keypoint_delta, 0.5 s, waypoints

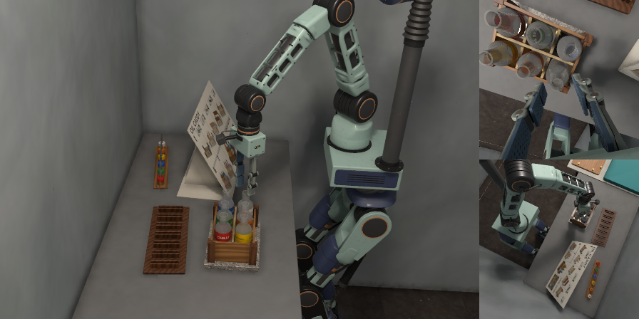R 51 920 1395, 0 100 0, -56 0 83, 46. Base. Camera 1110, 2 51 86, 100 -4 0

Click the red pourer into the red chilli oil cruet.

R412485553509499508499499500 B500500500
